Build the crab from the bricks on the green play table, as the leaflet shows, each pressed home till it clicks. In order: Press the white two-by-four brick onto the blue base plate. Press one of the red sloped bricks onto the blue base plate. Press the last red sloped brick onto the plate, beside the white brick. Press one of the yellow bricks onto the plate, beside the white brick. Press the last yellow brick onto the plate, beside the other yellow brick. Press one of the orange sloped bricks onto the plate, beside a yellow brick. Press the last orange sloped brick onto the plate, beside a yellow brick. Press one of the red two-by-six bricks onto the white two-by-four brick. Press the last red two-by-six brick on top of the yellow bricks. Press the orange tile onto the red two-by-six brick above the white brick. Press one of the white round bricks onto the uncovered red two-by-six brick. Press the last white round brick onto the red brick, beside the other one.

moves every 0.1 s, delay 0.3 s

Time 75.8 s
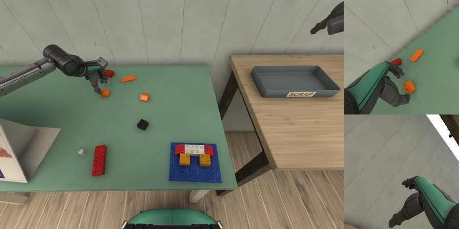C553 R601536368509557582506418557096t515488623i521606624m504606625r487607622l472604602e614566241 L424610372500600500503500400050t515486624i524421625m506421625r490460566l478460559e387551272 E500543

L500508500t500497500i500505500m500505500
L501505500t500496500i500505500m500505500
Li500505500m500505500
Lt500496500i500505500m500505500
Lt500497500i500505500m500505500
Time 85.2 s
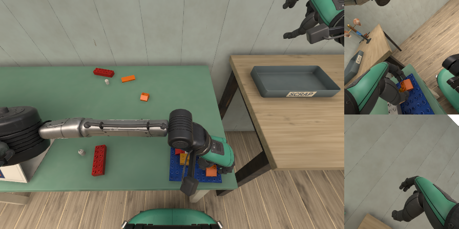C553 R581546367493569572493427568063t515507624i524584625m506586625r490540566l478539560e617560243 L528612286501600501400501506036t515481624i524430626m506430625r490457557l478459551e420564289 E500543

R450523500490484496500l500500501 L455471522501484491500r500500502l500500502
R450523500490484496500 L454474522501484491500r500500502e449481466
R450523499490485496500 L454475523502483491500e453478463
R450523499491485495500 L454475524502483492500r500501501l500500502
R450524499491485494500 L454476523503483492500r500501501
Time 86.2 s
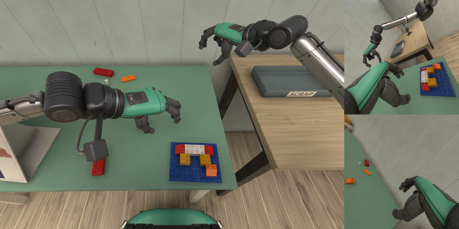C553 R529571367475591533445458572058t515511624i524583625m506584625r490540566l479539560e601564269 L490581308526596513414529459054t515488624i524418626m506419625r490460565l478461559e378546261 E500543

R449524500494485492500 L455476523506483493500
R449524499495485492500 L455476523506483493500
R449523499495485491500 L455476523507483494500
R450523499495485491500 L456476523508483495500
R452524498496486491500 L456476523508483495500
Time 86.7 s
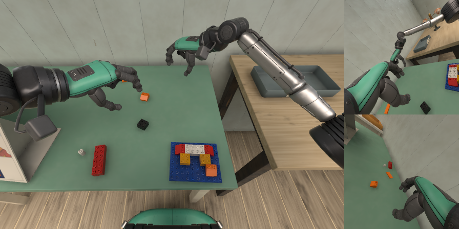C553 R503584366481597514422476558058t515511624i524583625m506584625r490540566l479539560e582564284 L467568321533589531435545439054t515488624i524418626m506419625r490460566l479461559e369532239 E500543

R458526498497488492500 L456475523508483495500
R465525499498490493500 L456475523509483495500
R474523499499492495500e462487503 L456475523509482496500
R483521500500495496500e474488502 L457475523509482497500
R492517501500498498500e485492501 L457475523509483497500
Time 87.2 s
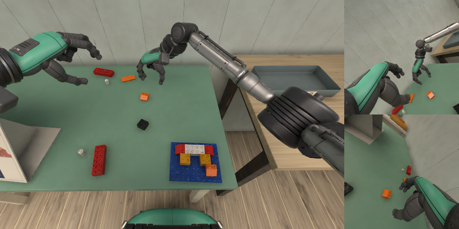C553 R478597366494600502407494537058t515511624i524583625m506584625r490540566l479539560e556559293 L444555334529581551460559430054t515488624i524418626m506419625r490460566l479461559e369523225 E500543

R497513500e494498500 L457476524509483498500
R500507501e499499500 L458475524510483499500
L459476523510483499500
L463478520509485499500
L469481517507487500500
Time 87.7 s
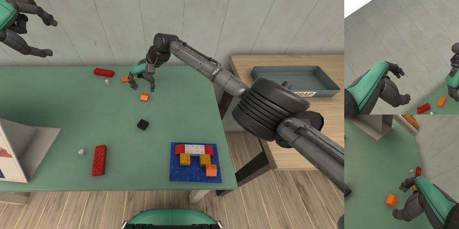C553 R470607366500600500404500529058t515511624i524583625m506584625r490540566l479539560e543554294 L421542347515569570486572432054t515488624i524418626m506419625r490460566l479461559e369526222 E500543

L477486513505490501500
L485490509504493501500
L491495504502496500500
hold
hold
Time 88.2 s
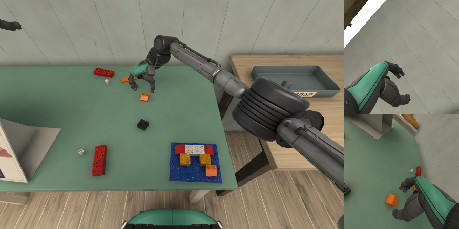C553 R470608366500600500404500529058t515511624i524583625m506584625r490540566l479539560e543554294 L403532357498559581502581441054t515488624i524418626m506419625r490460566l479461559e369528227 E500543

L501500500
hold
R500502499t500506500i500495500m500495500
R499505498500499500500
R498509498i500495500m500495500
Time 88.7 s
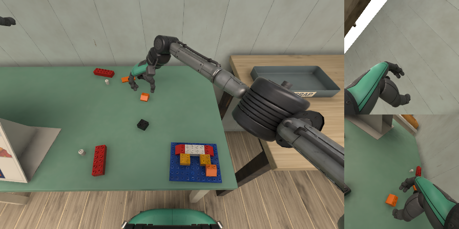C553 R470608366500600500404500529058t515511624i524583625m506584625r490540566l479539560e543554294 L400530358495558582504582443054t515488624i524418626m506419625r490460566l479461559e368528228 E500543

R498512498t500504500i500495500m500495500e498500500
R500513499t500504500i500495500m500495500e499500500
R501512500501500500500i500495500m500495500e499500500
R500509500t500504500i500495500m500495500e498500499
R500506500t500504500i500495500m500495500e498499500
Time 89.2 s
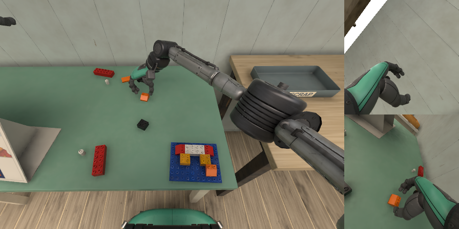C553 R469612365500600500404500528044t515517624i524576625m506577625r490540566l479539560e542555294 L400530358495558582504582442054t515488624i524418626m506419625r490460566l479461559e369528228 E500543

Rt500504500i500495500m500495500e499499501
Rt500504500i500495500m500495500
R501500500t500504500i500495500m500495500
Rt500499500i500499500m500495500
Rt500510498i499496499m500496498r500500499l500500499
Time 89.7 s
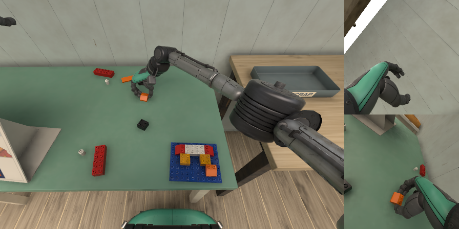C553 R469616365500600500404500528031t515523624i524568625m506569625r490540566l479539560e541555294 L400531359495558582504582443054t515488624i524418626m506419625r490460566l479461559e368528228 E500543

Rt501521494i499492497m500492496r500500497l501500497
R500500500t502529491i498488496m500489495
R500496500r500500497l501501497
R500491500i498487496m499487495r500500497l501500497
R502484496r500500497l500500498
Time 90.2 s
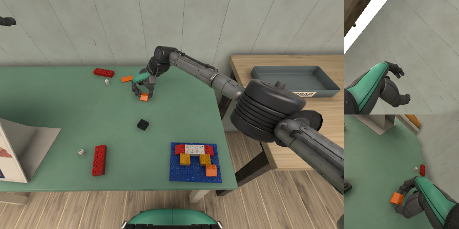C553 R469616365500600500404500528027t515525624i524566625m506566625r490540564l479539558e541555294 L400530358495558582504582443054t515488624i524418626m506419625r490460566l479461559e368528228 E500543

R505477487500499500500r500500497l500500498e530495506
R512476474500498500500e546496504
R518480461499496500500r500501497l500501498e554499500
R521486452499496500500
R523493448499496500500
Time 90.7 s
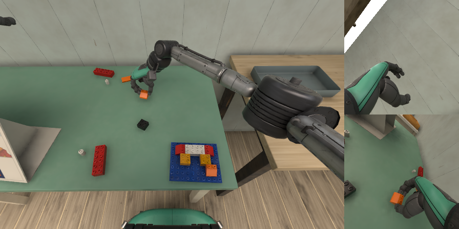C553 R471608362500600501404500528026t515525624i523566625m506566625r490540560l479540554e548553295 L400530358495558582504582442054t515488624i524418626m506419625r490460566l479461559e369528228 E500543

R523495448499496500500r500501498l500501498
R523496448499495500500
R522496447499495500500e539499484
R522496448499495500500r499502499e537497483
R523496448498496500500
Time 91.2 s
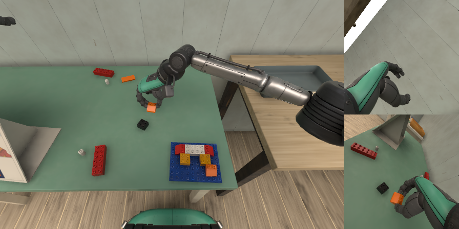C553 R481603337500600501402500521026t515525624i523566625m506566625r490541557l478541552e575554291 L400530358495558582504582443054t515488624i524418626m506419625r490460566l479461559e368528228 E500543

R523497448498496500500
R522496449499496500500
R522496450499496500500
R520499454499496500500
R518503460499496500500
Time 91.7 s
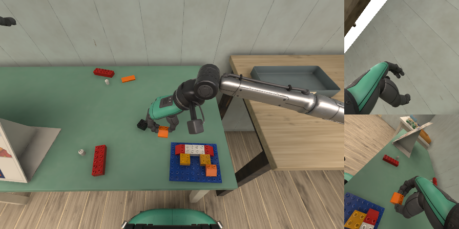C553 R492601310500600501401500514026t515525624i523566625m506566625r490543556l478541551e594554281 L400531358495558582504582443054t515488624i524418626m506419625r490460566l479461559e368528228 E500543

R514507467499497499500
R511510476499498499500e512498488
R507511484
R503510493500499500500
R501507497
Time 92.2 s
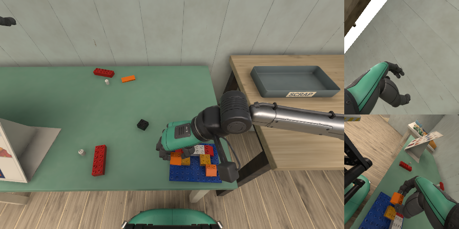C553 R501602289500600500400500508026t515525624i523566625m506566625r490543556l478541551e606553270 L400530359495558582504582443054t515488624i524418626m506419625r490460566l479461559e368528228 E500543

hold
hold
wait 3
R502503500
R504507499501499500500
R505510499
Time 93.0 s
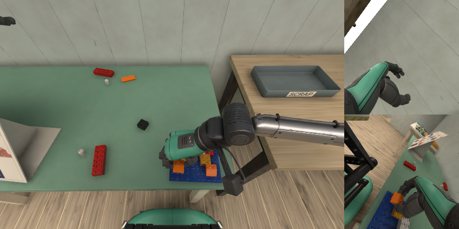C553 R502606286500600500400500507026t515525624i523566625m506566625r490543556l478541551e608553267 L400530358495558582504582443054t515488624i524418626m506419625r490460566l479461559e368528228 E500543

R503511499
R501512501
R500510502
R500508502
R500505501
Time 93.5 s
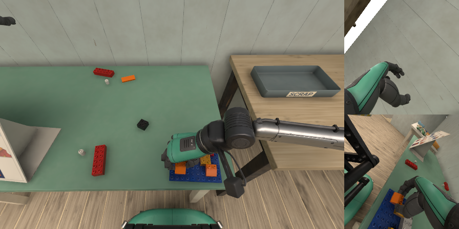C553 R504609286500600501400500506026t515525624i523566625m506566625r490543556l478541551e609554266 L400530358495558582504582443054t515488624i524418626m506419625r490460566l479461559e368528228 E500543

R500503500
hold
hold
hold
hold
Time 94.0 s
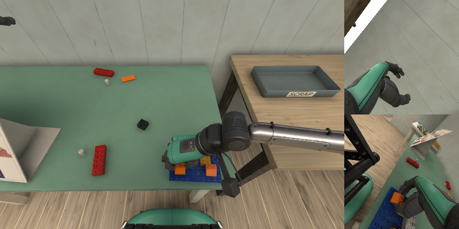C553 R504613287500600501400500506026t515525624i523566625m506566625r490543556l478541551e608556266 L400530358495558582504582443054t515488624i524418626m506419625r490460566l479461559e368528228 E500543

R500502500t502531489i499484495m500485494
R500504500t502532488
R500505499
R501506499t503533488
R501508499
R501508499
R501509499
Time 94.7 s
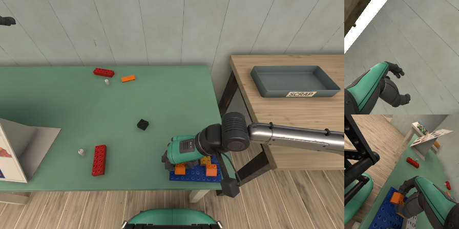C553 R504614287500600501400500506026t515525624i524566625m506566625r490543556l478541551e608556266 L400530358495558582504582443054t515488624i524418626m506419625r490460566l479461559e368528228 E500543

R501510500
R501510500
hold
R501510499
hold
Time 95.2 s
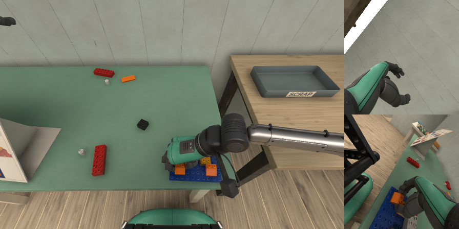C553 R504615287500600502400500506025t515525624i524565625m506566625r490543556l478541551e608556266 L400530359495558582504582443054t515488624i524418626m506419625r490460566l479461559e368528228 E500543

R501509500t502525492i498488497m499489496 Lt500502500i500498500m500498500
R501505500t501509498i499496499m500496499 L500500500
R501502500500500500500t500499500i500501500m500501500
R501500501t500499500i500501500
R501498501t500499500i500502500m500502500
R500493500t500498500i500502500m500502500
R500487500t500495500i500506500m500506500r500499501l500499501
R504477504t500490500i500511500m500511500r500499502l501498503
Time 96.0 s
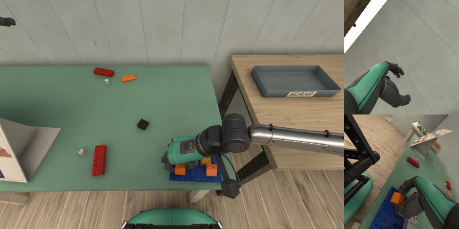C553 R504614287500600502400500506030t515523624i524567625m506567625r490543556l478541551e609556265 L400530358495558582504582442058t515490624i524417626m506417625r490460566l479461559e368528227 E500543

R510469509i500511500m500511500r500498506l501498505
R519464517r500499504
R527464525500501501500
R533466530500502501500r500498503l500500502
R536469531500503502500i500501500r500498503
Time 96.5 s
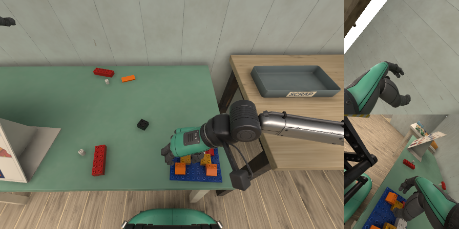C553 R507604289500600502400500506051t515513624i524579625m506579625r490541560l479539555e610552265 L400530358495558582504582443058t515490624i524417626m506417625r490460566l479461559e369528227 E500543

R537471532500505503500r500499503l500500502
R537472533500506503500r500500502
R537473533500507504500l501500502
R538472532500508505500r500501501e508485485
R538472532501510505500r500501501
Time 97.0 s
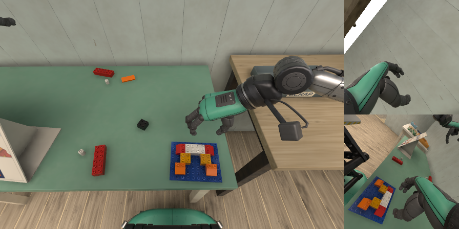C553 R524587304496600502401496512054t515512624i524581625m506581625r490539564l478539558e618542256 L400530358495558582504582443058t515490624i524417626m506417625r490460566l479461559e368528227 E500543

R538472532501512506500
R538473532502513507500
R538473531503514508500
R537474530503516508500
R535475529504517509500
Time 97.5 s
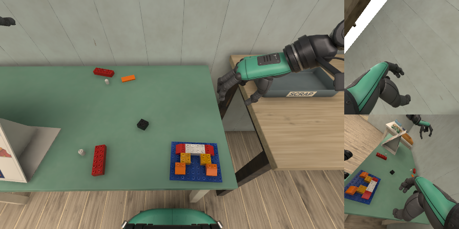C553 R544573321487599505405486528054t515512624i524581625m506581625r490540566l479539559e622535248 L400530358495558582504582443058t515490624i524417626m506417625r490460566l479461559e368528227 E500543

R533476527504516509500
R531478524505516508500
R529479523506517508500
R527480521506517507500
R525482520506517507500
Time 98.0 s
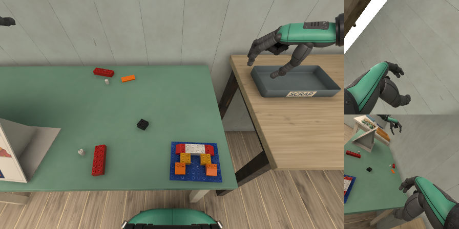C553 R562559336475595517420470551054t515512624i524581625m506581625r490540566l479539559e624533241 L400530358495558582504582443058t515490624i524417626m506417625r490460566l479461559e368528227 E500543

R523483519507516507500
R523484518508517506500
R522484517508517506500
R521484516509517506500
R520485516509516505500
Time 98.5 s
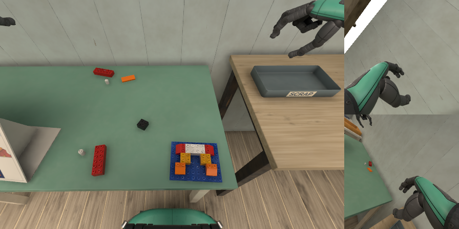C553 R575549347470589536443454568054t515512624i524581625m506581625r490540566l479539559e625530236 L400530358495558582504582443058t515490624i524417626m506417625r490460566l479461559e368528227 E500543

R519486516509516504500
R518487515509517504500
R516487514509517503500
R515488513509515503500
R514489512508514502500
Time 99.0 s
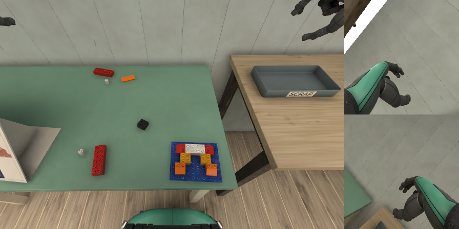C553 R586541357477579557469439573054t515512624i524581625m506581625r490540566l479539559e625529232 L400530358495558582504582443058t515490624i524417626m506417625r490460566l479461559e368528227 E500543

R514490511508514502500
R513489512509515501500
R513489512509515501500
R512489512509515501500
R511490510508513500500
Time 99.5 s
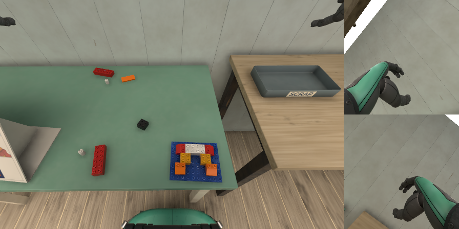C553 R594535363491569572491427568054t515512624i524581625m506581625r490540566l479539559e625529232 L400530358495558582504582443058t515490624i524417626m506417625r490460566l479461559e368528227 E500543

R508493508507510500500
R506495505504507500500
R503497502502504500500
hold
R500499500
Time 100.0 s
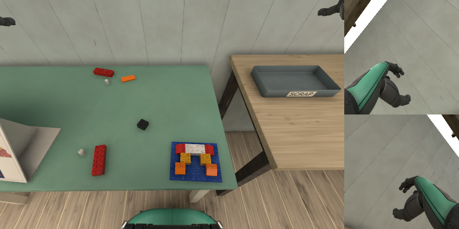C553 R600531369507558581505419558054t515512624i524581625m506581625r490540566l479539559e625531236 L400530358495558582504582443058t515490624i524417626m506417625r490460566l479461559e368528227 E500543

hold
hold
R500497499 L500498499
R500491499501500500500e500493499 L500491498501500500500e500491498
R500482498e499486498 L500482498e500481498
R500474498e498482499 L500474498e500473498
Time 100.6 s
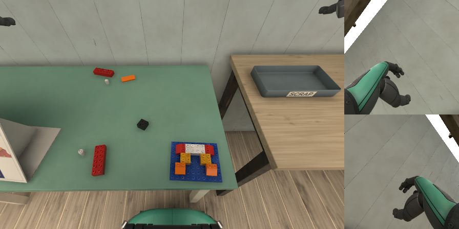C553 R601530369509558581506418557054t515512624i524581625m506581625r490540566l479539559e625532237 L400530358495558582504582443058t515490624i524417626m506417625r490460566l479461559e368528227 E500543

R500472498e498483500 L500471498e500472500
R500473499500500500500e498484501 L500471499e500473500
R500478501e498485500 L500478501e500476500
R500480501e498486501 L500481501e500478500
R500482501e497488501 L500481501e500480500
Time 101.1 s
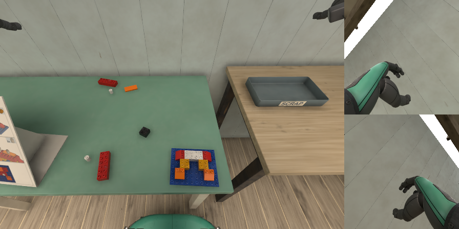C551 R601529373509557582506418556054t515512624i524581625m506581625r490540566l479539559e624536241 L400529362495557582504582443058t515490624i524417626m506417625r490460566l479461559e368530231 E500543

R500482500e497488501 L500481500e500480500
R499481500e497488501 L500479500e500479500
R500480500e496489502 L500481500e500479501
R500484501499500500500e495492502 L500484501e500480501
R500490502e495496502 L500489501e500482501
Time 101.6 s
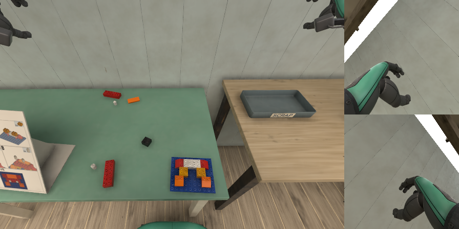C548 R601531378509557582506418556054t515512624i524581625m506581625r490540566l479539559e623542246 L401531367495557582504582443058t515490624i524417626m506417625r490460566l479461559e369531236 E500543

Re496503502 L500497501499500500500e500490501
R500502501
L500501501
hold
hold
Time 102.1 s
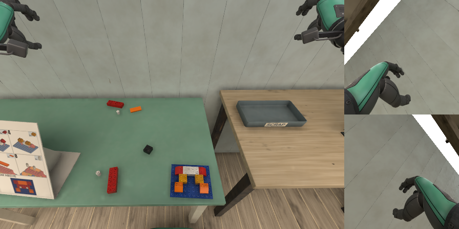C546 R601535382509557581506418557054t515512624i524581625m506581625r490540566l479539559e621548250 L401536371495558582504582443058t515490624i524417626m506417625r490460566l479461559e369531240 E500543

B500501499
B498504493
B496508481
B493514467
B492520454
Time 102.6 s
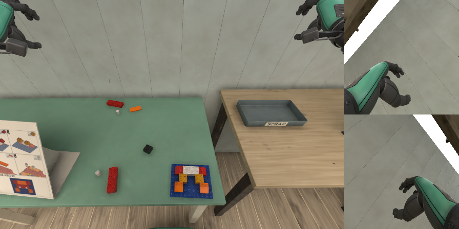C546 R601535382509557581506418557054t515512624i524581625m506581625r490540566l479539559e621549250 L401535371495558582504582443058t515490624i524417626m506417625r490460566l479461559e369531240 E500543

B490525444
B488529435
B487532427
B487534422
B487535420
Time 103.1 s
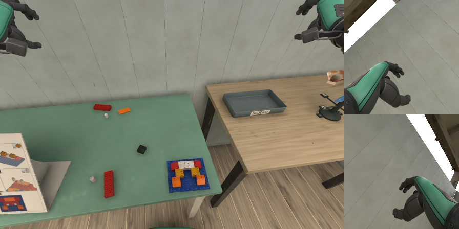C546 R601535382509557582506418557054t515512624i524581625m506581625r490540566l479539559e621549254 L401535371495558582504582443058t515490624i524417626m506417625r490460566l479461559e370531238 E500543

B486535420
B486534422
B487532427
B488529434
B490525443
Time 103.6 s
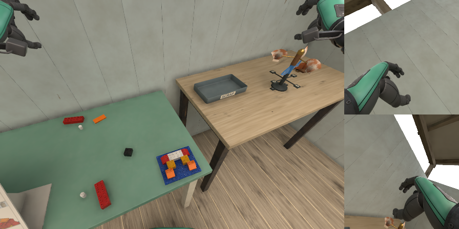C546 R601535382509557582506418557054t515512624i524581625m506581625r490540566l479539559e622549255 L401535371495558582504582443058t515490624i524417626m506417625r490460566l479461559e370531237 E500543

B492520454
B494514467
B496508480
hold
hold
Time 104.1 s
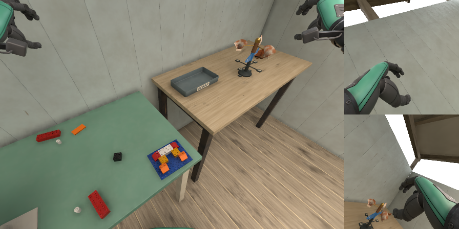C546 R601535382509557582506418557054t515512624i524581625m506581625r490540566l479539559e622549252 L401535371495558582504582443058t515490624i524417626m506417625r490460566l479461559e370531239 E500543

hold
hold
hold
L496504499499500500500
L493510498497499500500
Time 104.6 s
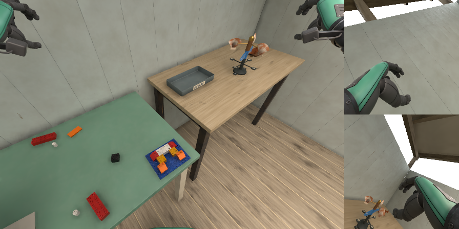C546 R601535382509557581506418557054t515512624i524581625m506581625r490540566l479539559e621549250 L401535371495558582504582443058t515490624i524417626m506417625r490460566l479461559e369531240 E500543

L488521497494498499500
L483530496491497499500
R500500500 L477539495488496499500
L473544494487496498500
L472547493486495498500
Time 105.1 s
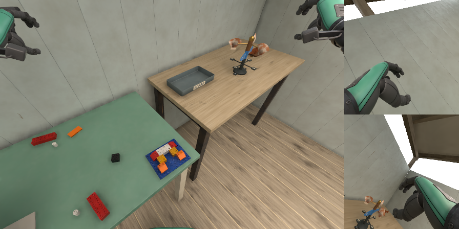C546 R601535382509557582506418557054t515512624i524581625m506581625r490540566l479539559e621549250 L397541370494562578506578438058t515490624i524417626m506417625r490460566l479461559e369531239 E500543

L472548493486495498500
L472548494486495498500
L471547494486496497500
L471547494486496497500
L472547494486495497500
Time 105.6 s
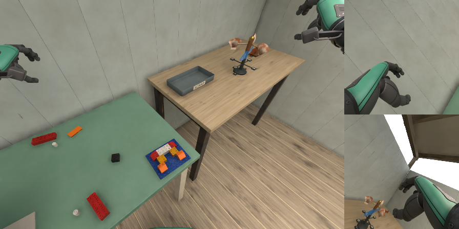C546 R601535382509557582506418557054t515512624i524581625m506581625r490540566l479539559e621549250 L383565366490579561513561422058t515490624i524417626m506417625r490460566l479461559e369530237 E500543

L472548494486495497500
L471547494487495497500
L471547494487495497500
L472548494486496496500
L472548495487496496500
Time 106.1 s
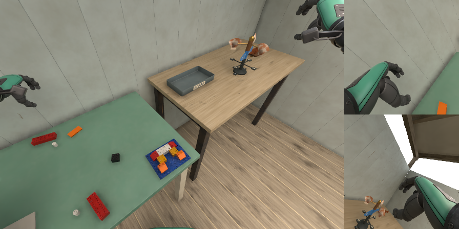C546 R601535382509557582506418557054t515512624i524581625m506581625r490540566l479539559e621549250 L368591363491592539522540411058t515490624i524417626m506417625r490460566l479461559e369534240 E500543

L472548495487496496500
L474548495488495497500
L475546495489496497500
L479542496490497497500
L482537497492497497500e513518524
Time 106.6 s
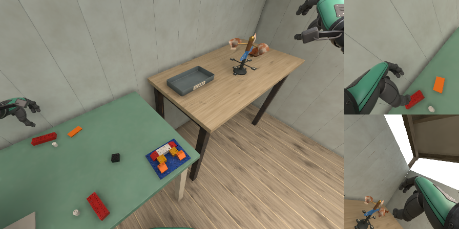C546 R601535382509557582506418557054t515512624i524581625m506581625r490540566l479539559e621549250 L353616359496599515532516406058t515490624i524417626m506417625r490460566l479461559e371543248 E500543

L487530498495498498500
L491524498497499499500
L496517499498499500500
L498511500
hold
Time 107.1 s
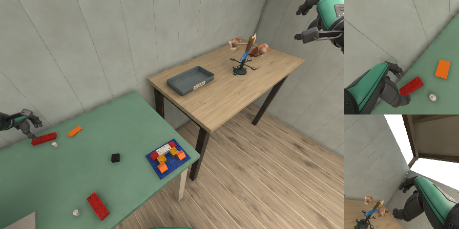C546 R601535382509557582506418557054t515512624i524581625m506581625r490540566l479539559e621549250 L344636357501600501537501407058t515490624i524417626m506417625r490460566l479461559e377554260 E500543

hold
hold
hold
hold
hold
hold
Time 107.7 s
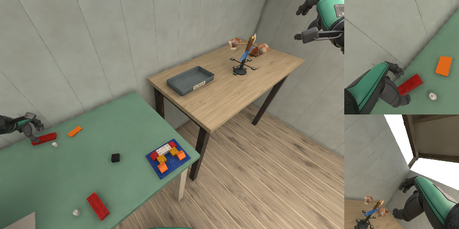C546 R601535382509557582506418557054t515512624i524581625m506581625r490540566l479539559e621549250 L344640357500600500537500407058t515490624i524417626m506417625r490460566l479461559e380557263 E500543

hold
hold
L501500500
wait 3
L500504502t500494500i500505500m500505500
L501508504500499500500
L501511504i500505500m500505500
L500512503t500496500i500505500m500505500
